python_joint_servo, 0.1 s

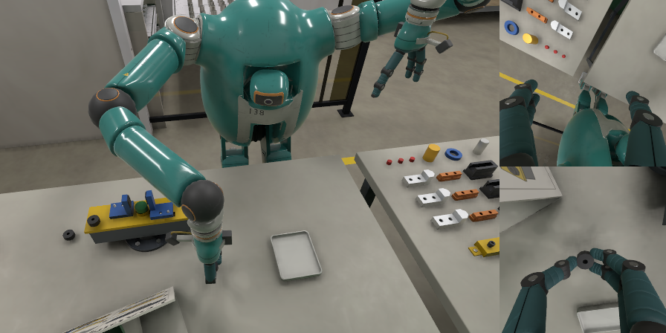R joints 86 52 -72 73 -91 84 47, 569 -231 892, -1 1 -100, -99 14 1, 15, tips 0 -15 144, 12 18 146, -12 16 146. L joints 110 95 -61 128 -55 102 -1, 300 270 1152, 1 0 -100, 42 -91 1, 126, tips 0 75 145, 12 -74 147, -12 -74 147. Torso joints 470. Base. Camera 918 -227 1548, -70 15 -70, 19 98 2
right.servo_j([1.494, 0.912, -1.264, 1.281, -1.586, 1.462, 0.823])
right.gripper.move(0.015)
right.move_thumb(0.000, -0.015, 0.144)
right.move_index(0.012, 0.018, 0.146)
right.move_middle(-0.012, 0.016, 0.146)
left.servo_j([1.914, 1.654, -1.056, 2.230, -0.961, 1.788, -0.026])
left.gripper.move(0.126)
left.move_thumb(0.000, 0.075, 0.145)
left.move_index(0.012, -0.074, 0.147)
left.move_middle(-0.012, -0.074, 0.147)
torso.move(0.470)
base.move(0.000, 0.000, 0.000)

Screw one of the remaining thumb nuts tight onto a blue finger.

right.servo_j([1.503, 0.943, -1.255, 1.321, -1.575, 1.480, 0.818])
right.gripper.move(0.001)
right.move_thumb(0.000, 0.002, 0.136)
right.move_index(0.012, 0.002, 0.140)
right.move_middle(-0.012, 0.002, 0.140)
left.servo_j([1.915, 1.655, -1.056, 2.231, -0.960, 1.788, -0.025])
